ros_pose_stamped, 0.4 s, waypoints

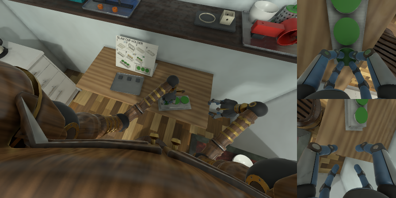R 516 -402 1002, 29 31 -91, 87 -48 11, 84, tips 0 -52 179, 52 0 179, 0 52 178, -52 0 179. L 534 -34 927, 0 0 -100, -47 -89 0, 30, tips 0 25 177, 23 0 177, 0 -25 177, -25 0 177. Camera 94 13 1821, 42 11 -90, 24 -97 0
right_pose: {position: {x: 0.5160, y: -0.4021, z: 1.0017}, orientation: {x: -0.834, y: -0.508, z: -0.208, w: 0.059}}
right_gripper: {position: 0.0841}
right_thumb: {thumb_x: 0.0000, thumb_y: -0.0518, thumb_z: 0.1791}
right_index: {index_x: 0.0517, index_y: 0.0002, index_z: 0.1787}
right_middle: {middle_x: 0.0004, middle_y: 0.0519, middle_z: 0.1784}
right_ring: {ring_x: -0.0516, ring_y: 0.0003, ring_z: 0.1791}
left_pose: {position: {x: 0.5340, y: -0.0345, z: 0.9274}, orientation: {x: -0.971, y: 0.240, z: 0.001, w: 0.002}}
left_gripper: {position: 0.0298}
left_thumb: {thumb_x: 0.0000, thumb_y: 0.0248, thumb_z: 0.1770}
left_index: {index_x: 0.0234, index_y: 0.0003, index_z: 0.1771}
left_middle: {middle_x: -0.0001, middle_y: -0.0246, middle_z: 0.1768}
left_ring: {ring_x: -0.0249, ring_y: -0.0001, ring_z: 0.1772}

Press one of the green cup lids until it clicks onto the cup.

right_pose: {position: {x: 0.5163, y: -0.4021, z: 1.0014}, orientation: {x: -0.834, y: -0.508, z: -0.208, w: 0.059}}
right_gripper: {position: 0.0847}
right_thumb: {thumb_x: 0.0000, thumb_y: -0.0522, thumb_z: 0.1789}
right_index: {index_x: 0.0512, index_y: 0.0002, index_z: 0.1788}
right_middle: {middle_x: 0.0004, middle_y: 0.0511, middle_z: 0.1784}
right_ring: {ring_x: -0.0517, ring_y: -0.0005, ring_z: 0.1790}
left_pose: {position: {x: 0.5342, y: -0.0341, z: 0.9228}, orientation: {x: -0.971, y: 0.240, z: 0.001, w: 0.003}}
left_gripper: {position: 0.0000}
left_thumb: {thumb_x: 0.0000, thumb_y: 0.0091, thumb_z: 0.1694}
left_index: {index_x: 0.0007, index_y: 0.0002, index_z: 0.1648}
left_middle: {middle_x: -0.0001, middle_y: -0.0027, middle_z: 0.1655}
left_ring: {ring_x: -0.0019, ring_y: -0.0003, ring_z: 0.1648}
